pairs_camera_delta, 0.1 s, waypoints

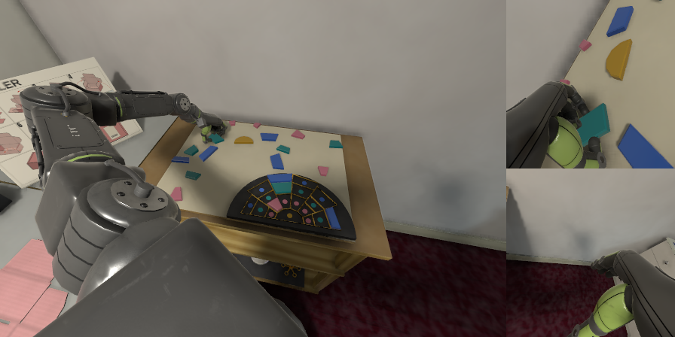R 496 83 299, 0 66 75, 70 -54 47, 96, tips 15 -12 123, 21 106 124, 4 106 125, -13 107 122, -28 104 102. L -154 -120 803, 0 65 76, -73 52 -45, 20, tips 17 -21 106, 17 -70 107, 6 -43 72, -10 -40 64, -21 -39 58. Base. Head 44 49. Camera 537, 0 -66 -75

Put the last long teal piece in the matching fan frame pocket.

R: position x=+0 y=+0 z=+0 rotation rx=+0.1 ry=+0.0 rz=+0.0 | L: position x=+0 y=-3 z=-3 rotation rx=-0.7 ry=+0.4 rz=+0.1 grip=-15 thumb thumb_x=+0 thumb_y=-8 thumb_z=-2 index index_x=+1 index_y=+8 index_z=-3 middle middle_x=+0 middle_y=+0 middle_z=-4 ring ring_x=+0 ring_y=+0 ring_z=-4 little little_x=+1 little_y=-1 little_z=-3 | base forward=+1 left=+0 turn_left=-0.1 | head pan=-0.4 tilt=+0.0
